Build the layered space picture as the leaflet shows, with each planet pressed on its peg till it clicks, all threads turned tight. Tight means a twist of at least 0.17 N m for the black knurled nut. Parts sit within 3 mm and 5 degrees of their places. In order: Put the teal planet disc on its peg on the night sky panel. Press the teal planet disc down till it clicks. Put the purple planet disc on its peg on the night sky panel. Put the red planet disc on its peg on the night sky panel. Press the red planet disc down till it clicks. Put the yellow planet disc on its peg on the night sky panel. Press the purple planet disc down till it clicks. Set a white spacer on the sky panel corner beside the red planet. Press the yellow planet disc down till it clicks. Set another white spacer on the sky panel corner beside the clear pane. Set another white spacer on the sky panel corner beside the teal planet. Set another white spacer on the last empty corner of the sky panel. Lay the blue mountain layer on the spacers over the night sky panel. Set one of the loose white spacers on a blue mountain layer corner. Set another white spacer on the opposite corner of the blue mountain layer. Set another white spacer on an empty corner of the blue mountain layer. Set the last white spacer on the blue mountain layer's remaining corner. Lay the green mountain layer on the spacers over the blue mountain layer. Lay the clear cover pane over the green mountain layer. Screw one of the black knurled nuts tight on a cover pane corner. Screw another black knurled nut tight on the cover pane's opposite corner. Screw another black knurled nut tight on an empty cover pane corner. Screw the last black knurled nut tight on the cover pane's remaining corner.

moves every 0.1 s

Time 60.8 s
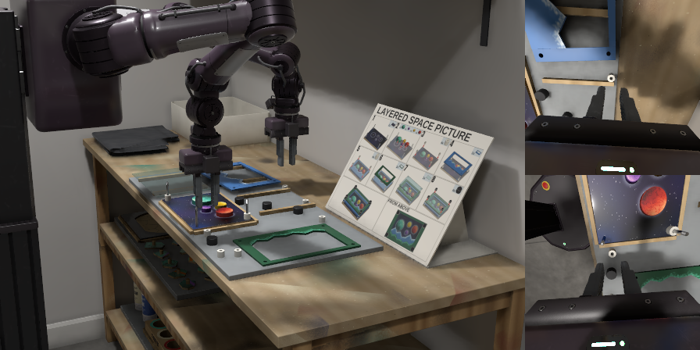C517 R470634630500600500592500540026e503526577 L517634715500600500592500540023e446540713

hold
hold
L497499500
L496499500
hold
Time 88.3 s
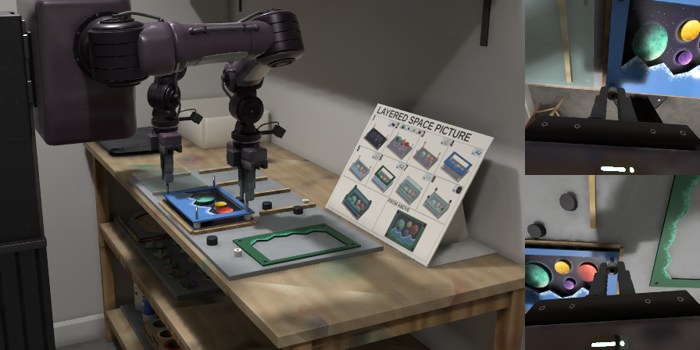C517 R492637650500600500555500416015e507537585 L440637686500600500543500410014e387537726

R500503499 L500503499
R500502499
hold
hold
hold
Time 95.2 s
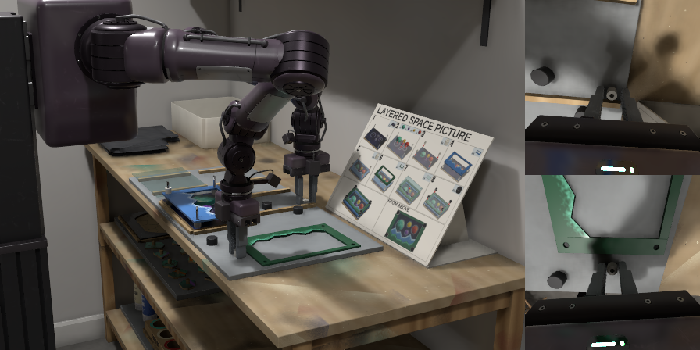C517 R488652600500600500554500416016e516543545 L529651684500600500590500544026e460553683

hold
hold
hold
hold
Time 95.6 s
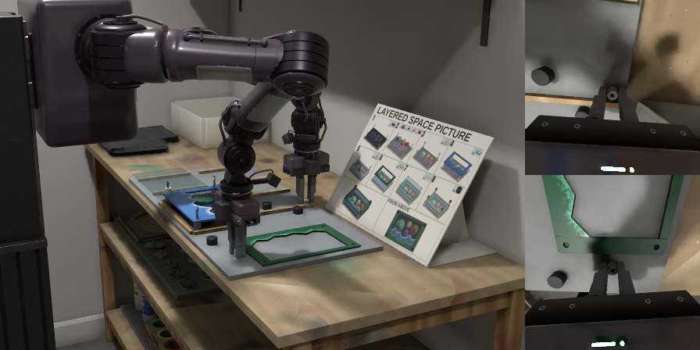C517 R488652600500600500554500416015e516543545 L529651684500600500590500544015e460553683

hold
hold
hold
R499498500 L498498500
R497492503 L497492500
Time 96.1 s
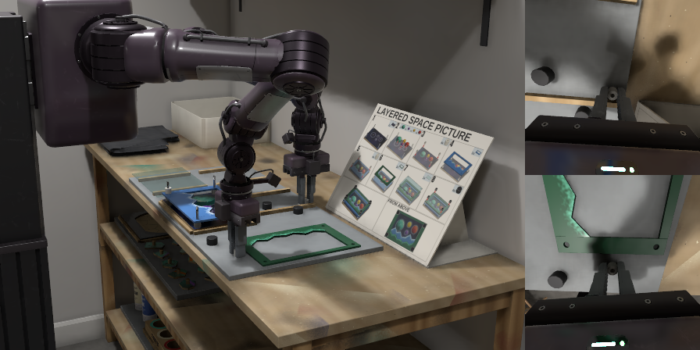C517 R488651600500600500554500416015e516542544 L529651684500600500590500544014e460553683

R495484507 L496483500
R490471513 L492470501
R485460519 L485460503
R480460526 L477461506e483470529
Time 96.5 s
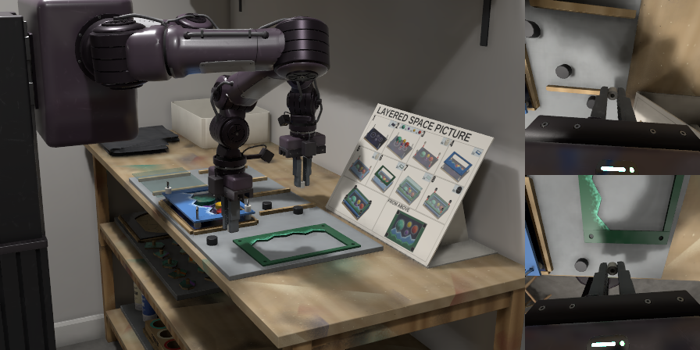C517 R484640606500600501554501416015e516537549 L526639685500600500590500544014e456545692

R476467532 L470469508e480471530
R473480536 L461482509e473482532
R472492538 L454493510
R473498537e488499547 L451498512500501500500
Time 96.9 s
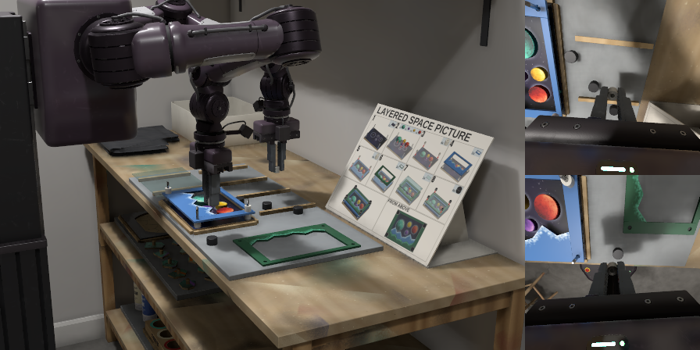C517 R471630623500600500554500416015e513534568 L507631690500600500590500544014e443536708

R475499534e484490545 L449499512
R479499527e485492535 L448499511
R484500520e489499523 L449499510
R490500512 L453500509
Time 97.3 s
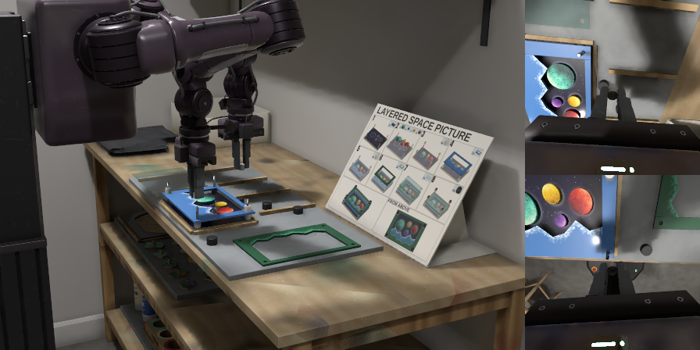C517 R464630635500600500554500416015e507531584 L488631695501600500590499543014e423535720

R495499507 L458499508
L465499507500501501500
L472500505
L481500504
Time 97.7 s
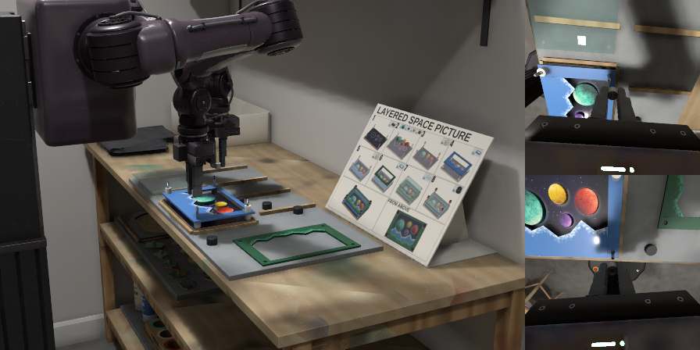C517 R462630637500600500554500416015e506531586 L471631699500600500591500542014e409535725

L489499502
L495499500
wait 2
R499499499
hold
L500499498
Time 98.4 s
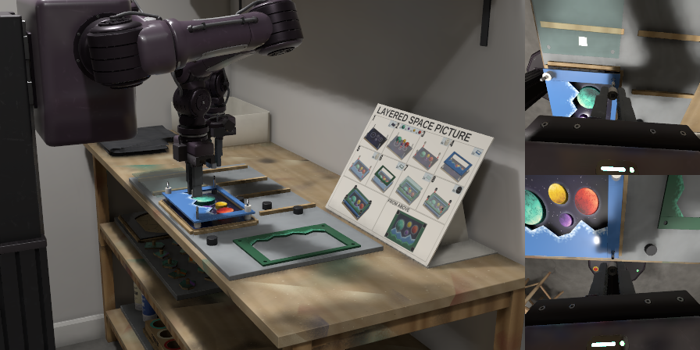C517 R462630637500600500554500416015e506531586 L469631699500600500591500542014e406535725

hold
hold
hold
R501510499 L500506500
R502518500 L500513501
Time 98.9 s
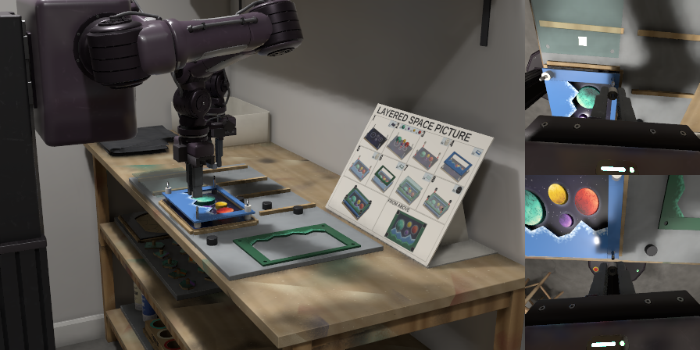C517 R462631637500600500554500416015e506532586 L469631699500600500591500542014e406536725

R502515500 L500512500
R501508499 L500507499
R500504498 L499504498
R499503498 L499503498
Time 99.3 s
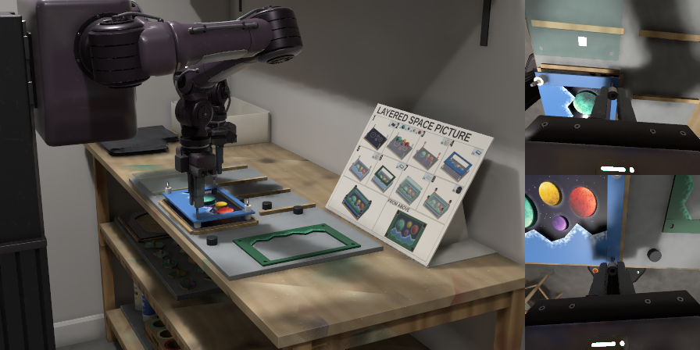C517 R463637637500600500554500416015e506535587 L469636700500600500591500542014e407538725

R499503499 L500502499
R500503499 L500502499
R500502499
L499500499
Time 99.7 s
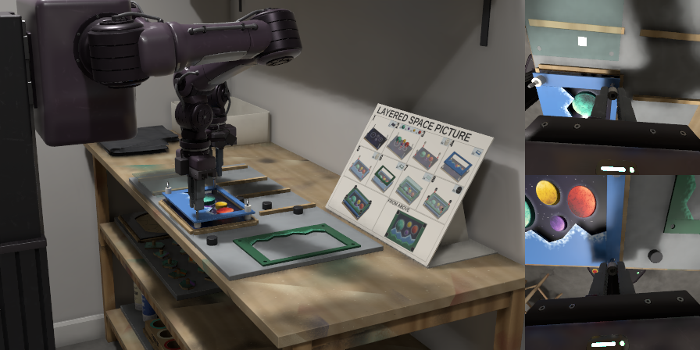C517 R463638637500600500554500416015e506536587 L469637700500600500591500542014e408538725

hold
hold
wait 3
R500499498
hold
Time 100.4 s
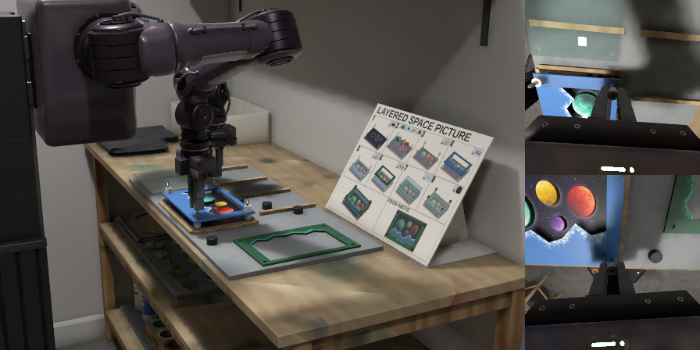C517 R463638637500600500554500416015e506536587 L469637700500600500591500542014e407538725

hold
hold
R500508499 L500507498e504500500
R500515499 L500515498e508503499
R499515498 L499514499
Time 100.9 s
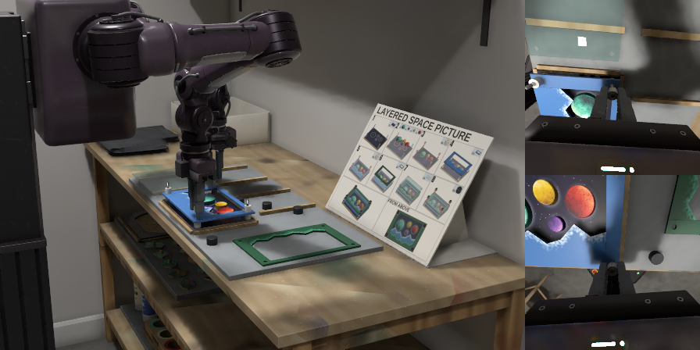C517 R463640637500600500554500416015e506537587 L469639699500600501591500542014e409538725

R499517498500500500511 L499517499499500500512
R500511499 L499516500
hold
hold
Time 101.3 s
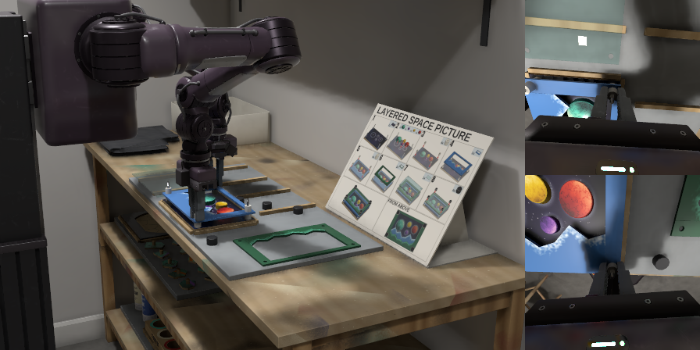C517 R463645637500600500554500416018e505540588 L470644700500600499591501542014e409540725

hold
hold
R500498499 L500498499
R500492499 L498492502
